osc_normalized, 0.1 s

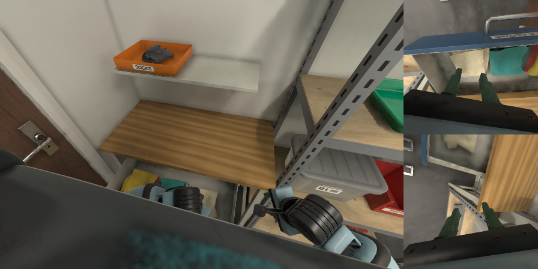R 331 -146 903, 44 13 -89, 79 42 45, 48. L 277 95 832, 28 0 -96, 29 95 9, 38. Base. Head 15 47. Camera 85 21 1443, 66 18 -73, 26 -97 0

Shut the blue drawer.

[0.000, 0.000, 0.000, 0.000, 0.000, 0.000, 0.13, -0.018, 0.041, 0.004, 0.011, -0.009, -0.082, 0.30, 0.000, 0.000, 0.000, 0.000, 0.000]
